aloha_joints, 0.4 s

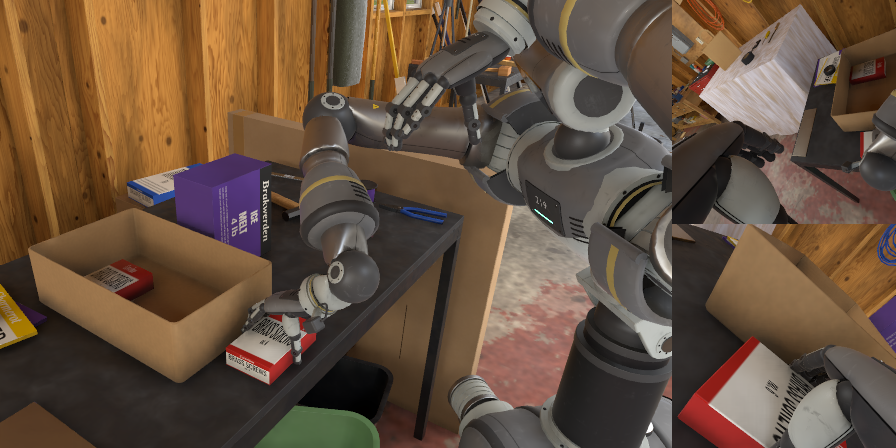R joints 128 16 -120 110 -125 95 -36, 647 -62 820, 14 -6 -99, 72 -68 15, 81, tips 13 -8 104, 18 93 103, 3 88 105, -10 90 102, -24 85 87. L joints 161 41 -72 125 103 -105 86, 489 88 1205, 0 0 -100, -100 0 0, 81, tips 13 10 103, 18 -89 104, 3 -89 105, -11 -90 102, -24 -88 86. Torso joints 133. Camera 726 610 1366, -22 -87 -44, -97 22 6
[2.802, 0.717, -1.254, 2.177, 1.801, -1.834, 1.497, 1.00, 0.013, 0.010, 0.103, 0.018, -0.089, 0.104, 0.003, -0.089, 0.105, -0.011, -0.090, 0.102, -0.024, -0.088, 0.086, 2.238, 0.286, -2.099, 1.926, -2.183, 1.660, -0.631, 1.00, 0.013, -0.008, 0.104, 0.018, 0.093, 0.103, 0.003, 0.088, 0.105, -0.010, 0.090, 0.102, -0.024, 0.085, 0.087, 0.133]

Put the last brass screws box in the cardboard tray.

[2.803, 0.716, -1.253, 2.176, 1.802, -1.834, 1.497, 1.00, 0.013, 0.010, 0.103, 0.018, -0.089, 0.104, 0.003, -0.090, 0.105, -0.011, -0.090, 0.102, -0.024, -0.088, 0.086, 2.234, 0.285, -2.095, 1.928, -2.178, 1.658, -0.627, 1.00, 0.013, -0.010, 0.104, 0.018, 0.095, 0.101, 0.003, 0.090, 0.105, -0.010, 0.091, 0.101, -0.023, 0.087, 0.086, 0.132]
